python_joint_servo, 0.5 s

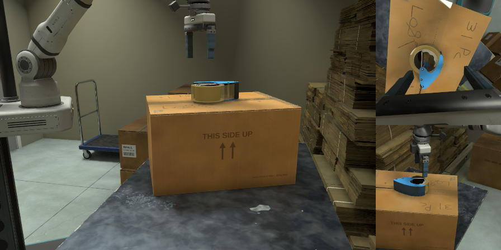R joints 36 39 61 0 79 -49, 588 -390 388, 1 -1 -100, -22 98 -1, 110. Torso joints 584. Camera 223 -1342 413, 31 92 -25, 95 -32 -1
arm.servo_j([0.635, 0.688, 1.059, 0.000, 1.384, -0.857])
arm.gripper.move(0.110)
torso.move(0.584)

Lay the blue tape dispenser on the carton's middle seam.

finish()
